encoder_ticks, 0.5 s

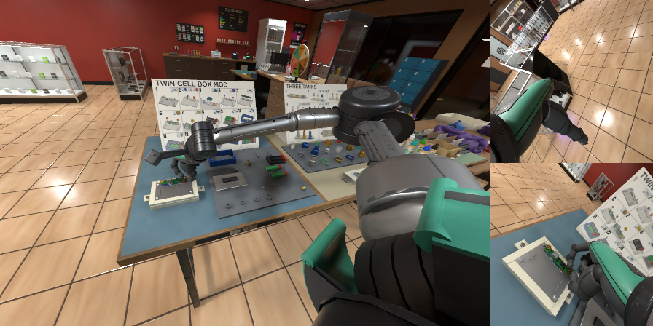R joints 121 58 -120 118 56 -59 75, 535 -195 36, 5 1 -100, 100 -4 5, 0, tips 11 38 105, 26 54 107, 7 44 73, -10 40 65, -21 40 58. L joints 109 68 -61 106 69 -112 58, 478 359 298, 0 0 -100, -85 -53 0, 96, tips 15 12 123, 21 -106 124, 4 -106 125, -13 -107 122, -28 -104 102. Torso joints 233. Base. Head -40 30. Camera 131 -59 400, 59 -56 -59, -64 -76 9
3420,2706,684,3392,2684,1381,2905,0,11,38,105,26,54,107,7,44,73,-10,40,65,-21,40,58,3290,2819,1358,3256,2830,779,2706,96,15,12,123,21,-106,124,4,-106,125,-13,-107,122,-28,-104,102,233,0,0,2048,1589,2389

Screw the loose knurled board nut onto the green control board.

3420,2705,684,3393,2683,1381,2906,1,17,41,105,22,50,106,7,44,72,-10,40,65,-21,40,58,3290,2819,1358,3256,2830,779,2706,96,15,12,123,21,-106,124,4,-106,125,-13,-107,122,-28,-104,102,233,0,0,2048,1590,2389
